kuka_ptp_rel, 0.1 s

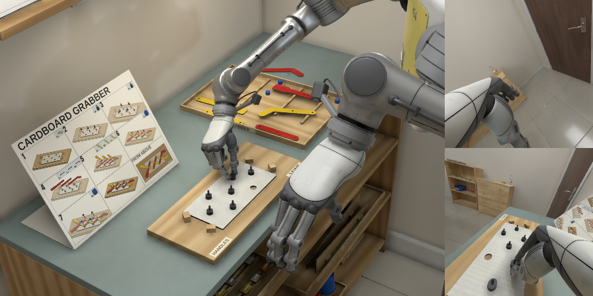R joints 32 53 -61 95 97 -39 -29, 510 -197 44, -29 25 -93, 54 84 6, 4, tips 16 36 135, 17 64 136, 7 49 68, -11 46 61. L joints 120 137 -102 137 -108 91 -111, 325 507 480, 0 -1 -100, -64 -76 1, 104, tips 9 10 133, 25 -112 135, 6 -113 135, -11 -113 131. Torso joints 913. Base. Camera 345 1254 1159, 10 -81 -58, -99 -10 -4

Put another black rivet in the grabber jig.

R: GRIP(4.3)
